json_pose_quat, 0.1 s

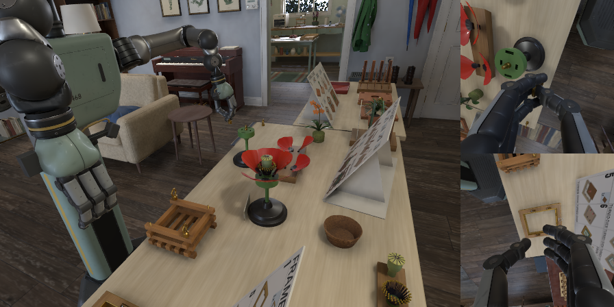R 526 -370 322, 0 0 -100, 99 -12 0, 20, tips 0 -20 145, 23 18 147, 0 18 146, -23 18 147. L 438 388 201, 20 3 -98, -97 -13 -21, 0, tips 0 2 143, 23 7 143, 0 -6 148, -23 5 143. Base. Camera 919 -588 607, -39 79 -48, 91 41 -7
{"right": {"position": [0.526, -0.370, 0.322], "rotation": [0.001, 0.747, 0.665, -0.001], "gripper": 0.020, "thumb": [0.000, -0.020, 0.145], "index": [0.023, 0.018, 0.147], "middle": [0.000, 0.018, 0.146], "ring": [-0.023, 0.018, 0.147]}, "left": {"position": [0.438, 0.388, 0.201], "rotation": [0.081, -0.747, 0.656, -0.066], "gripper": 0.000, "thumb": [0.000, 0.002, 0.143], "index": [0.023, 0.007, 0.143], "middle": [0.000, -0.006, 0.148], "ring": [-0.023, 0.005, 0.143]}, "base": [0.000, 0.000, 0.000]}

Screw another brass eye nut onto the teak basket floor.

{"right": {"position": [0.526, -0.371, 0.322], "rotation": [0.000, 0.747, 0.665, 0.000], "thumb": [0.000, -0.019, 0.145], "ring": [-0.023, 0.018, 0.146]}, "left": {"position": [0.437, 0.324, 0.199], "rotation": [0.072, -0.722, 0.685, -0.072], "thumb": [0.000, -0.007, 0.138], "index": [0.023, 0.006, 0.143], "middle": [0.000, 0.005, 0.143]}}
